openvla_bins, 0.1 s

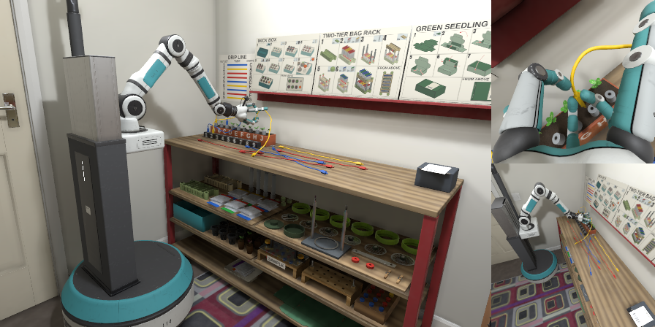R 71 -281 1847, 88 10 46, -15 99 6, 22, tips 0 -18 132, 113 -36 129, 12 15 133, -12 15 133, -112 -36 130. Base. Camera 1173, 2 -96 -27

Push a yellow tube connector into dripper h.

130 131 130 129 127 126 11 128 128 128 128 128 128 128 128 128 128 128 128 128 128 128 128 128 128
